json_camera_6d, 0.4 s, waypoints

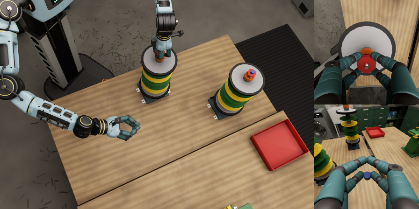R -93 96 1275, 85 5 53, 16 92 -35, 0, tips 19 -6 130, 19 7 130, -19 15 131, -19 -13 131. L 15 -230 1346, -8 36 93, 36 88 -31, 15, tips 19 15 130, 19 -16 130, -19 -15 130, -19 16 131. Base. Camera 1589, 8 -36 -93
{"right": {"position": [-0.093, 0.096, 1.275], "rotation": [0.504, -0.380, -0.776, 0.162, 0.924, -0.347], "gripper": 0.000, "thumb": [0.019, -0.006, 0.130], "index": [0.019, 0.007, 0.130], "middle": [-0.019, 0.015, 0.131], "ring": [-0.019, -0.013, 0.131]}, "left": {"position": [0.015, -0.230, 1.346], "rotation": [0.931, -0.307, 0.198, 0.357, 0.881, -0.311], "gripper": 0.015, "thumb": [0.019, 0.015, 0.130], "index": [0.019, -0.016, 0.130], "middle": [-0.019, -0.015, 0.130], "ring": [-0.019, 0.016, 0.131]}, "base": [0.000, 0.000, 0.000]}

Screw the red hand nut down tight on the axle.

{"right": {"position": [-0.093, 0.096, 1.275], "rotation": [0.502, -0.377, -0.778, 0.159, 0.925, -0.346], "gripper": 0.000, "thumb": [0.019, -0.004, 0.130], "index": [0.019, 0.004, 0.129], "middle": [-0.019, 0.008, 0.129], "ring": [-0.019, -0.007, 0.129]}, "left": {"position": [0.016, -0.230, 1.345], "rotation": [0.930, -0.312, 0.197, 0.361, 0.878, -0.315], "gripper": 0.035, "thumb": [0.019, 0.026, 0.130], "index": [0.019, -0.027, 0.131], "middle": [-0.019, -0.027, 0.131], "ring": [-0.019, 0.027, 0.131]}, "base": [0.000, 0.000, 0.000]}
